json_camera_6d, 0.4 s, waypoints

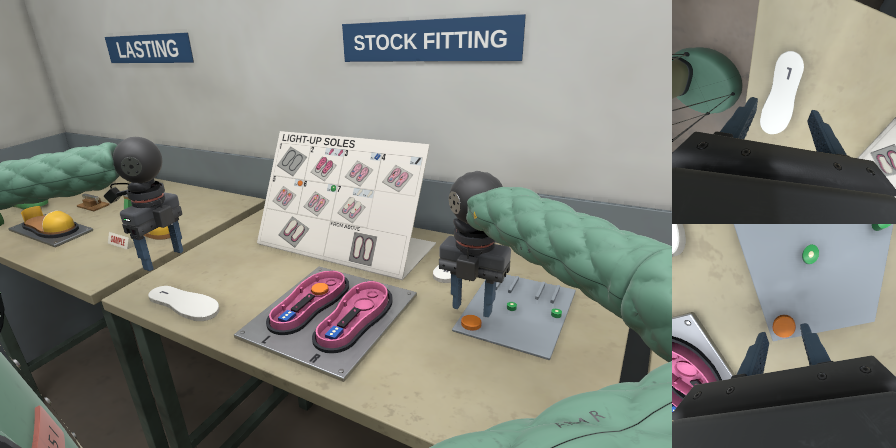R 246 146 883, 8 90 42, 83 17 -52, 46. L -362 66 1021, 8 90 42, 50 -40 77, 71. Base. Camera 574, -8 -90 -42
{"right": {"position": [0.246, 0.146, 0.883], "rotation": [0.545, -0.392, 0.741, 0.834, 0.168, -0.525], "gripper": 0.046}, "left": {"position": [-0.362, 0.066, 1.021], "rotation": [-0.863, -0.148, 0.484, 0.499, -0.402, 0.768], "gripper": 0.071}, "base": [0.000, 0.000, 0.000]}

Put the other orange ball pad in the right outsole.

{"right": {"position": [0.249, 0.171, 0.893], "rotation": [0.546, -0.393, 0.740, 0.834, 0.169, -0.525], "gripper": 0.046}, "left": {"position": [-0.362, 0.066, 1.021], "rotation": [-0.862, -0.148, 0.484, 0.500, -0.402, 0.767], "gripper": 0.071}, "base": [0.000, 0.000, 0.000]}
